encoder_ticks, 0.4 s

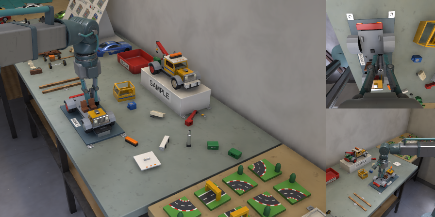R joints 43 80 91 89 0 -80 -60, 512 -433 65, 1 0 -100, 29 -96 1, 10. Torso joints 708. Base. Camera -474 -401 620, 82 -23 -53, -26 -96 1
2540,2964,91,89,2049,1138,1367,10,708,0,0,2048

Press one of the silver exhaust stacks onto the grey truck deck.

2539,2952,93,91,2049,1148,1367,0,708,0,0,2048
